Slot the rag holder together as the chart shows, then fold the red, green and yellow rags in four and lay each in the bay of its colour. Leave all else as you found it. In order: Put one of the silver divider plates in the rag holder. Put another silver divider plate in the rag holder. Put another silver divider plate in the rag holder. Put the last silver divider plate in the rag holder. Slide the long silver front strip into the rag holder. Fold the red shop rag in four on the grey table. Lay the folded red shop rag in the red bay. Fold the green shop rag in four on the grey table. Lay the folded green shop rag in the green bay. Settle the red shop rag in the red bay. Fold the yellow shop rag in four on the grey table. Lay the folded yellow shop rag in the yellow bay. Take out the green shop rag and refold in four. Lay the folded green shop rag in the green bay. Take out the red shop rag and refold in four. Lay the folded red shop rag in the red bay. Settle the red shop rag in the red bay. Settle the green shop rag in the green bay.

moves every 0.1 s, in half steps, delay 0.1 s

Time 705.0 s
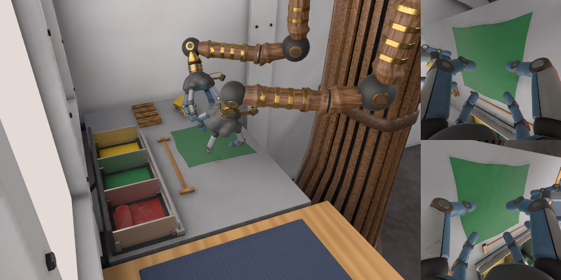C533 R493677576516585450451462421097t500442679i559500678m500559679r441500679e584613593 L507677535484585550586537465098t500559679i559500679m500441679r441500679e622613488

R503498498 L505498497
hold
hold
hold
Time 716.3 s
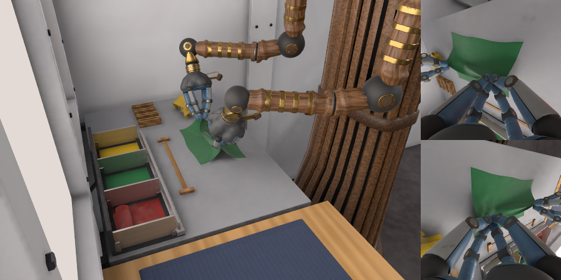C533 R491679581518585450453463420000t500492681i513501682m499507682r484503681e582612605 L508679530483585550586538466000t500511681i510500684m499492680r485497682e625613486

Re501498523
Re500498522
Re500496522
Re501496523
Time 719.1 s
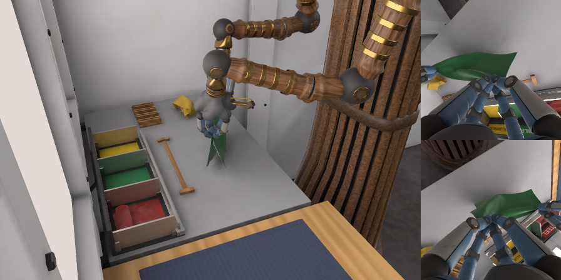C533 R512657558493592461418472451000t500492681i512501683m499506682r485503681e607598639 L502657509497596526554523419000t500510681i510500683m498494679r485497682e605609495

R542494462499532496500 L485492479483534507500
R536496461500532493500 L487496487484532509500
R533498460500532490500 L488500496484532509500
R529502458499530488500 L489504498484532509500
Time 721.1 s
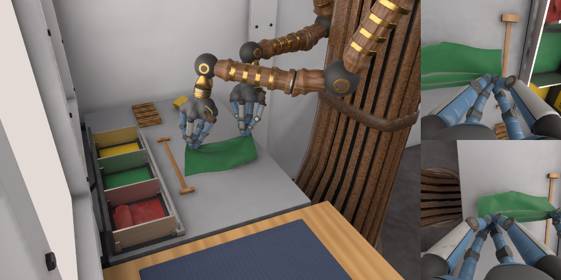C533 R530676542494592462408510539000t500492681i512501683m499506682r485503680e622599624 L482677524483598488460482410000t500510681i510501684m499496678r485497682e592603506

R479546568491498494500t500515492i477500487m501481489r519497489e489502512 L475542566489498488500
R483538557494500495500t500510495i484500492m501488494r513497494e484504509 L479534558489498491500
R486530546497500495500 L484526547490498492500
R487524541497498495500 L487520541491500494500
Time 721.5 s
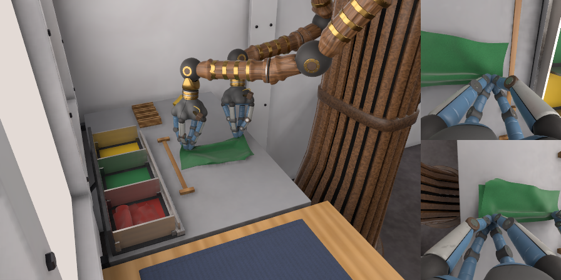C533 R525686556499589455409518537000t500492681i512501683m499506682r485503681e619599626 L477687538493597479460478411000t500510681i511501684m499496678r485497682e574590517

R491518533499498496500r513497493 L489516534491500497500
R494514526499500496500 L492510527492500498500
R497508514i483499492 L497504514t500486492i477499487m501513492r521503488
hold
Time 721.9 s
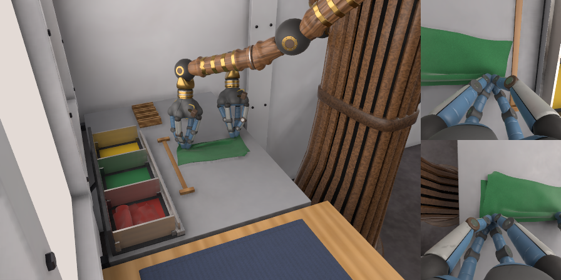C533 R523690563503589454409522536000t500492681i512501683m499506682r485503681e617601625 L474690545496596472459473413000t500510681i510501684m499497678r485497682e563578524

R503498501t500511494i482499491m501487493 L503502498t500485491i475499486m501514491r523503487
Rt500512493i480499490m501485492r516497492 Lt500483490i473499484m501516489r525503485
Rt500510494i483499491m501487493r513497493 Li472499484
hold
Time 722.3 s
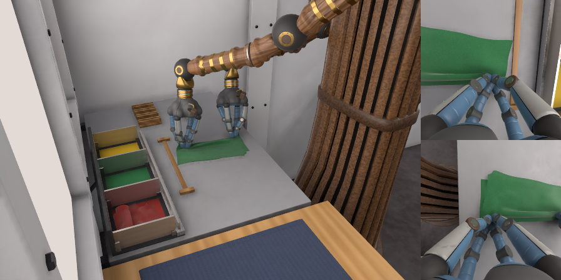C533 R522690563503589454409522536000t500492681i512501684m499506682r485503681e617601625 L474690545496596472459473413000t500511681i511501684m499497677r485497682e563578524

L502498499500500500500m501516490
hold
hold
hold
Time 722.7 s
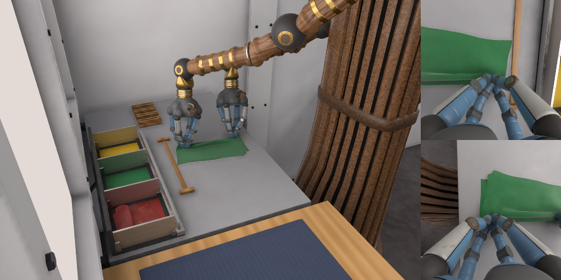C533 R522690563503589454409522536000t500492681i512501683m498506682r485503681e617601625 L474690545496596472459473413000t500510681i511501684m499497678r485497682e562578524

Rt500510495m502487494
Rt500505496i489499493m502493496r509497494 Lt500489492i480499488m501509493r518503488
Rt500494499i504499498m501505498r500497497 Lt500504498i497499494m501494498r504503494
Rt500487498i510499496m501515498r494497498 Lt500510499i510499495m501480503r494503497
Rt500486499i513500499m501513496r492498499 Lt500515501i514499496m501480502r492503498
Ri508500498m501515499 Lt500511500i511500498m501482504r492502500
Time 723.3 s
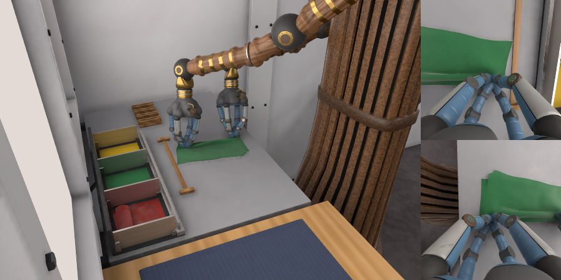C533 R522690564503589454409522536009t500484679i517500680m499512679r482500678e617601625 L474690545496596472459473413009t500517679i514500679m499488677r483499678e562578524

Rt500496500i504500499r496500500 Lt500504499i507500500m501493501r495501501
Rm500505501r499500500 Lt500499499
Rt500499500i501500499m500503500r498500500 L504496499t500501500i503500500m500498500r497500500
R502492506501498502500t500493500i507500500m500507500r493500500 L503492501501498502500t500507500i508500500m500492500r492500500
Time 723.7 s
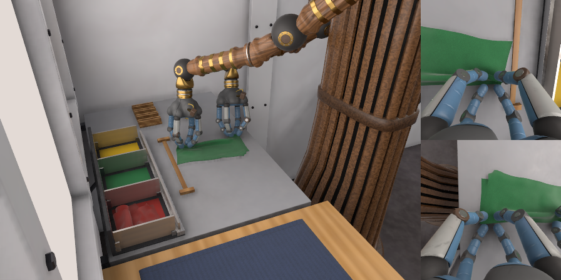C533 R523690563503589454409522536026t500477679i523500679m500523679r477500679e617601625 L474690545496596472459473413027t500523679i523500679m500477679r477500679e563578524

R500482514499494503500t500488500i513500500m500513500r488500500 L500486500501494502500t500513500i513500500m500487500r487500500
R499466527500490507500t500484500i517500500m500517500r483500500 L496470501502488503500t500517500i517500500m500483500r483500500
R494452538501486509500t500482500i519500500m500519500r481500500 L494454502502482503500t500518500i519500500m500482500r482500500
R490456531503480515500t500485500i516500500m500516500r483500500 L504458492510478500500t500514500i515500500m500485500r485500500
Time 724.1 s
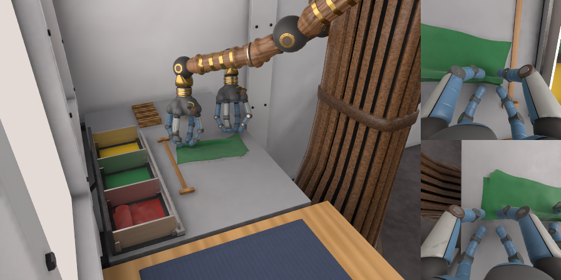C533 R522685568502589454407518531054t500463679i536500679m500536678r464500678e618599628 L473686545496596473465473410056t500539679i537500678m500463679r463500678e565581524

R488468518505476518500 L516468482517474496500
R489480505506476520500 L524480471520472494500
R488486496507478522500 L525486469523472494500
R489490495507478522500i501500500 L528492466523472491500
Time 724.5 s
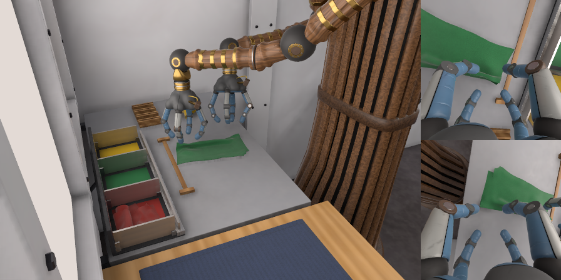C533 R519679572498591458401504515078t500451679i549500679m500549678r450500678e618597633 L476679542502599485484486402079t500550679i549500678m500451679r451500679e572589518

R489490498507478522500 L528490466523472491500
R489490498506478523500 L527490469523474491500
R488490496506478523500 L527490469523474491500
R489490495507478522500 L529492468524472493500
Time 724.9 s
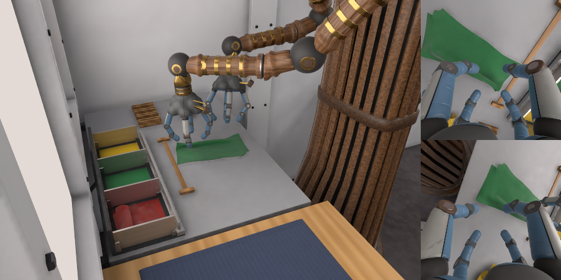C533 R515677571489592461401487497079t500451679i550500679m500549678r450500678e618595637 L482678536509600504504504400080t500550679i549500678m500451679r451500679e578595512

R489490495507480522500 L529492468524472493500
R489490495505478521500 L527492469522474493500
R488492493502476518500 L526492475522474493500
R488494493502474513500 L525494480521470495500
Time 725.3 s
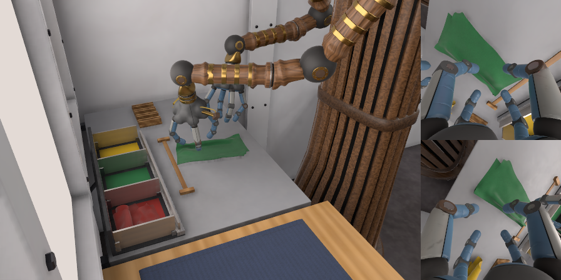C533 R512675570482591463406473479079t500451679i550500679m500549678r450500678e617594641 L487676530510597523525520405080t500550679i549500678m500451679r451500679e585600507

R489494491498472511500 L524494486519470496500
R488496489495470506500e460502527 L523498491517470496500e536518492
R489498488493468500500 L522500497515468497500e540518495
R488500486492466498500 L520500501513466498500
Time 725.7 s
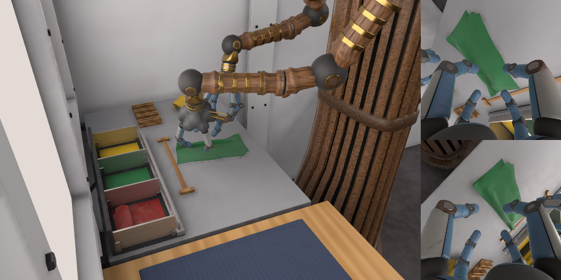C533 R509674568485589457415467460079t500451679i550500679m500549678r450500678e609594646 L492675528505592538547531417080t500550679i549500678m500451679r451500679e594604504

R487500485490466500500 L520500501513466501500
R487500485492466498500 L522500500513468501500
R487498485492466498500 L523500501514468500500
R486498483491466497500 L521500503514466500500
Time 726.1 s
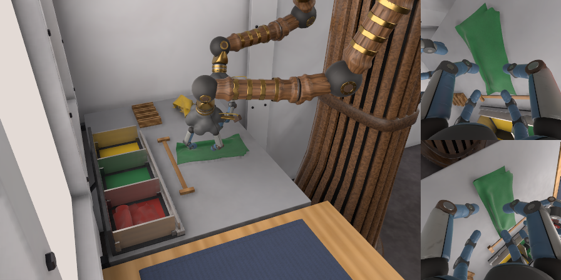C533 R506674564499586449427464441079t500451679i550500679m500549678r450500678e597597647 L496675529494589546566538435080t500550679i549500678m500451679r451500679e605609499

R487500485491466497500 L521502503514466500500
R487500485492466498500 L521502503514468500500
R487500485492468498500 L521500503514468500500
R487500485492468498500e440514480 L521500503514466500500
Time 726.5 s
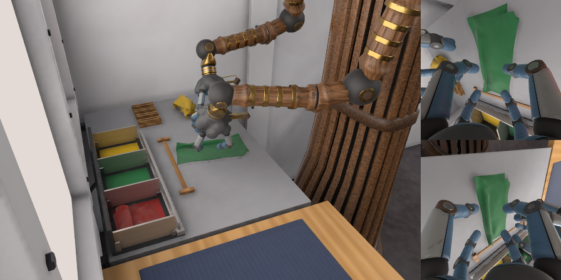C533 R503675561515582445444461427079t500451679i550500679m500549678r450500678e585601643 L499675530482584551580543458080t500550679i549500678m500451679r451500679e617612492

R488498482492466498500e437512478 L524500503513466501500
R488498482492466498500 L523500501513468501500
R488500482492466498500 L521500505516468501500
R493510476492472498500 L515510514513472501500
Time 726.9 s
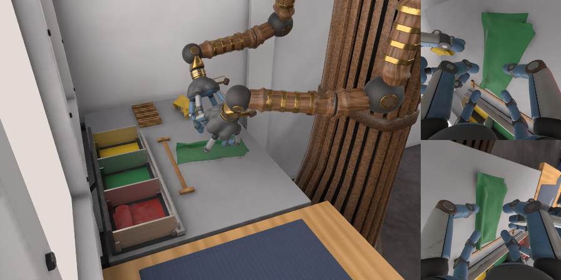C533 R501675558531578445463456418079t500451679i550500679m500549678r450500678e571604637 L503675531469579553588545484080t500550679i549500678m500450679r451500679e630613481

R500520468494478499500 L509520523510478500500
R506522469497486499500 L503522525506488501500
R507518476 L499520520
R507510488 L499510513501498502500
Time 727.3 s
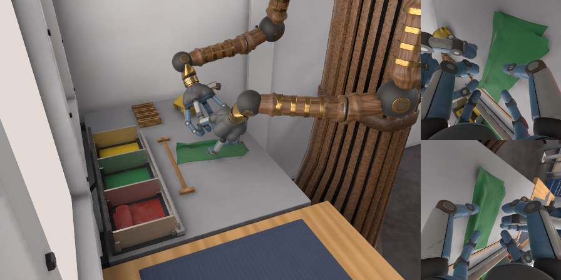C533 R501679551540575447475453415079t500451679i550500679m500549678r450500678e566606631 L503679535462576552589546499080t500550679i549500678m500450679r451500679e632613480

R504502495 L501502504
hold
hold
hold
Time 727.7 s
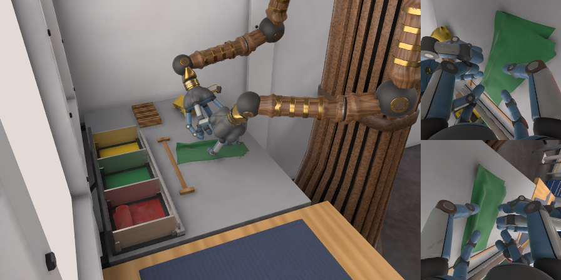C533 R501680550539575447475453415079t500451679i550500679m500549678r450500678e566606631 L503680537461576552589546500080t500550679i549500678m500450679r451500679e632613480

hold
hold
L502500499
hold
L502498499
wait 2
R504502495501506502500t500501500i499500500 L501502494500506500500t500499500m500501500r501500500
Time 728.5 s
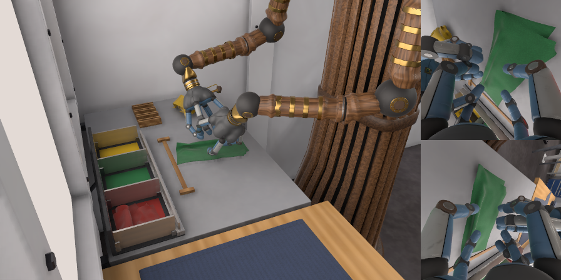C533 R501680550539575447475453415079t500451679i550500679m500549678r450500678e566606631 L503680537461576552589546500080t500550679i549500678m500450679r451500679e632613480

R503506491501510502500t500504499i495500499m500495499r505500499 L498506489500510500500t500496499i495500499m500506499r506500499
R503518486500514500500t500501500i498500500m500499500r501500500 L495518486500514500500t500498500i499500500m500502500r502500500
R501530484500516500500t500502500i497500500m500498500r502500500 L493528486500518500500t500498500i497500500m500503500r503500500
R502532489500512500500t500499501i501500501m500501501r500500501 L496528491500512500500t500501501i501500501m500498501r498500501
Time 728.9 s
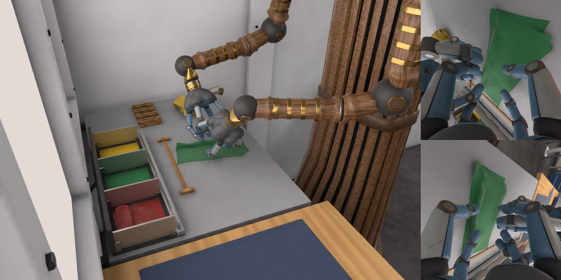C533 R501683548535575444468454417074t500453678i547500678m500547678r452500678e569606630 L502683534466576556588546492074t500547678i547500678m500454678r454500678e627613484

R502526496t500502501i498500501m500499501r501500501 L499524496500504500500t500498500i499500500m500502500r501500500
R503516501t500505500i495500500m500496501r503499501 L503516498t500495500i496500500m500505500r504500500
Rt500506500m500495500r504499501
R501504502t500505500i494500500m500494500r504499501 L505504497t500497501m500505500r504501501
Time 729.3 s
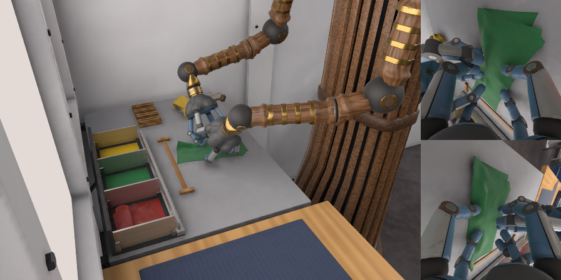C533 R501687547533575443465454419068t500457679i544500679m500546679r456501678e569607629 L501688533468576557588546489067t500542678i545500678m500456679r456499678e626613485

R499504503t500505500i495500500m500494500r504499500 L504504495t500497501i496500501m500505500r503501501
R501504504t500505500i495500500m500495500r505499500 L504504495t500497500m500505500r504501500
R501504504t500504500i494500500m500494500r505499500 L505504497t500496500i496500500m500505500r504501500
R501502504t500504501i495500500m500494500 L505504497i494500499m500505500r504501500
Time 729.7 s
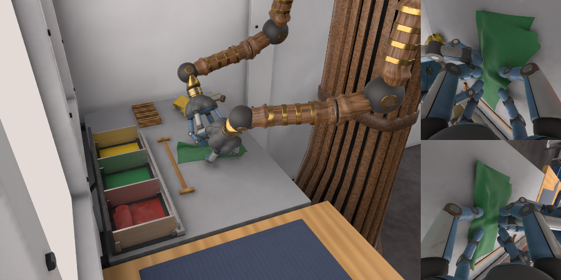C533 R501688548533575443465454419055t500464678i538500679m500539679r463501678e569607628 L502688533468576557588546489055t500537678i541500679m500462679r462499678e626613485

R501502504t500504501i495500500m500494500r504498501 L504504495t500497501i494500500m500505500r504501501
R501502504t500504501i494500500m500494500r504499501 L505504494t500498501i495500500m500505500r503501501
R499504503t500505500i494500500m500494500r504499501 L505504494t500498501i495500500m500505500r504501501
R499504503t500505500i494500500m500494500r505499500 L505504494t500497501i495500500m500505500r504501500
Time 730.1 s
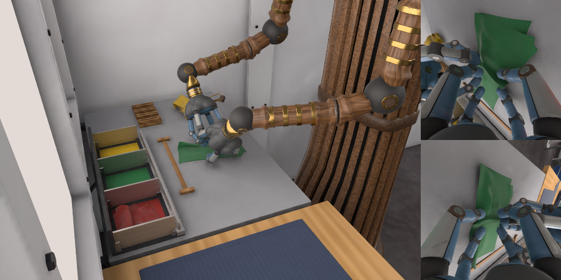C533 R500689549533575443465454419042t500470679i532500679m500532679r468502679e569607628 L502689532468576557588546489044t500531678i535500679m500467679r468499679e626613484

R501504504t500505500i494500500m500494500r505498500 L505506494t500497501i495500500m500505500r504501500
R501504504t500505500i494500499m500494499r504498500 L505506494t500497501i495500500m500505500r505501500
R499502503t500504500i494500499m500494499r504498500 Lt500497501i495500500m500505500
R499502503t500504501i494500500m500494500r504498501 L505504494t500497501i495500500m500505500r504501501
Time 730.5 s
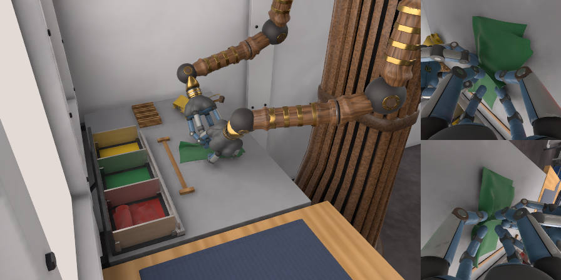C533 R500690550533575443465454419028t500478678i525500679m500525679r475502678e569607628 L503690531468576557588546489033t500525678i529500679m500473679r474499678e627613484

R501502504t500504500m500495500 L505506494t500497501i495500500m500505500r504501501
R501504504t500504500i495500500m500495500r504498501 L505506494t500497501i494500500m500505500r504501501
R501504504t500505500i494500500m500494500r505498500 L505506494t500497501i494500500m500506500r504501500
R499504503i494500500m500495500 L505506494t500497501i494500500m500506500r505501500
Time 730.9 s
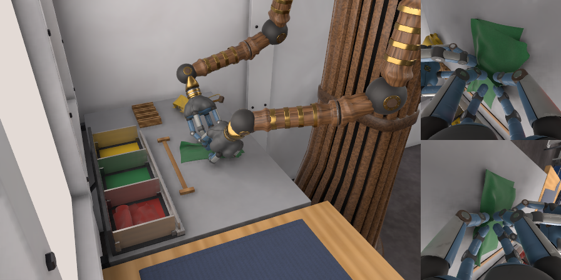C533 R499690550533575443465453419017t500483678i519500679m500519679r480503679e568607628 L503690531468575557588546489021t500519678i523500679m500479679r479498679e627613484

R499504503t500504500i494500500m500494500r505497500 L504506492t500497501i494500500m500506500r505502500
R501504504t500505500i494500499m500494499r505496500 Lt500497501i494500500m500506500
Rt500505500i494500499m500494499r505496500 L504506495t500497501i494500499m500506499r505502500
R501504502t500505500i494500500m500494500r506495500 L504506495t500496500i494500499m500506499r505503499
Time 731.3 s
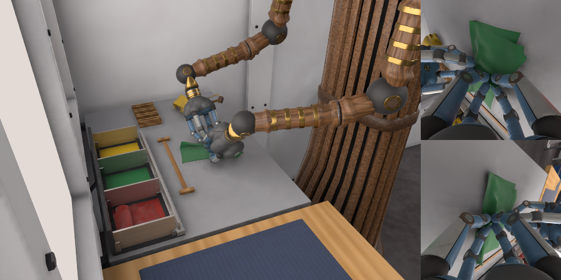C533 R499691551533575443465453419007t500488679i513500679m500514680r484505679e568607628 L503691530468575557588546489009t500514679i517500680m500485680r483497679e627613484

Rt500506499i493500499m500493499r507495499 L504504495t500496500i494500499m500507499r506504499
Rt500507499i491500500m500491499r508494499 Lt500495500i494500500r502504499
R503504501t500502499i489499499m500488499r509494499 Lt500499500i493500499m500508500
Ri495499497m500492498r511494500 Lt500500499i492500499m500504498
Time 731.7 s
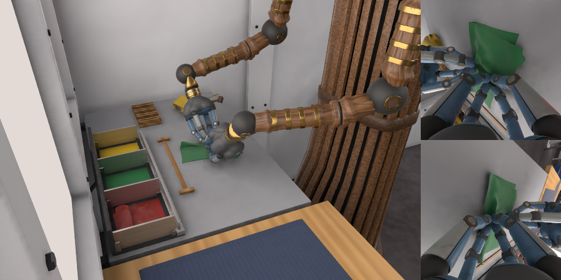C533 R498691551533575443465453419004t500490681i512501683m500514683r486506682e568607627 L504691530468575557588546489004t500511680i514500681m500487681r484495680e627613483

Rm500493495r512494498 Li489500500
Rt500507497i488499494m499487493r510494493 Li489499498
R504504499t500511495i481500492m498481491r514494489 Lt500496498i492500494m501511495r505505497
Rt500515493i474500488m497474487r520494485 L502502496t500492496i487500490m501517492r511505494
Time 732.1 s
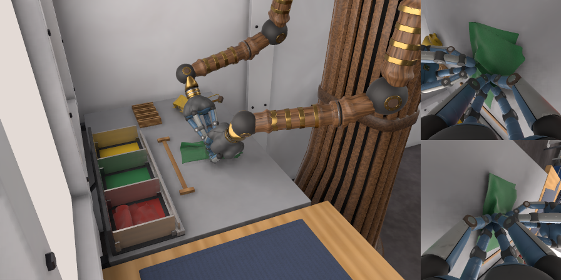C533 R498691551533575443465453419003t500490680i512500683m503513684r489506683e568607628 L504691530468575557588546489006t500512679i510499683m499487681r484495680e627613483

R504500499503504501500t500516491i473500485m498471484r524494484 L502500496497504499500t500488494i481501486m501523488r517505491
R503498501503510501500 L502498496497510499500t500486493i479499486m501525486r519504489
R503494501504518502500i473500485 L502494499497518499500t500486492
R503488501505526504500 L502488499494524499500
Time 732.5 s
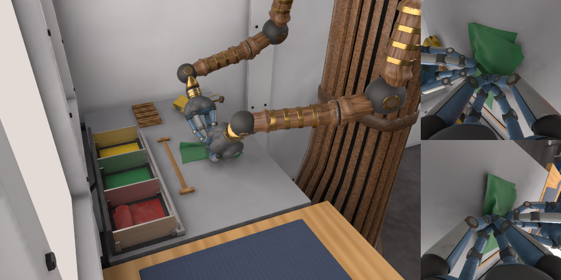C533 R498691551530576442461454420001t500491680i510500683m502512684r489507682e571607629 L504691529471576558587546483002t500512680i510502680m500491681r487496678e625613486

R504484499507530503500 L500484500491528497500
R506478498507530503500 L501478502491530497500r517504490
R506460498509520503500e525488529 L499460503491520497500
R505444497509508503500 L501444502489508495500
